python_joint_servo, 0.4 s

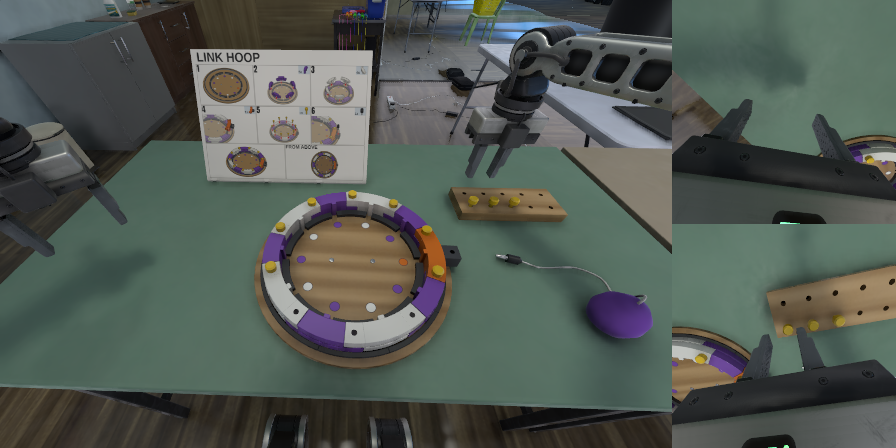R joints 100 37 -106 63 -78 85 22, 565 -287 108, 0 0 -100, 3 -100 0, 34. L joints 127 82 -122 113 -84 93 73, 359 391 131, 0 0 -100, 69 -72 0, 83. Torso joints 343. Base. Head 2 47. Camera 118 2 416, 68 2 -73, 3 -100 0
right.servo_j([1.750, 0.646, -1.851, 1.095, -1.364, 1.486, 0.386])
right.gripper.move(0.034)
left.servo_j([2.217, 1.438, -2.126, 1.971, -1.458, 1.623, 1.277])
left.gripper.move(0.083)
torso.move(0.343)
base.move(0.000, 0.000, 0.000)
head.move(0.030, 0.821)

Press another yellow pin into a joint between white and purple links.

right.servo_j([1.752, 0.649, -1.851, 1.101, -1.365, 1.484, 0.389])
left.servo_j([2.220, 1.443, -2.124, 1.976, -1.460, 1.625, 1.278])
base.move(-0.020, 0.000, 0.000)
head.move(0.028, 0.821)
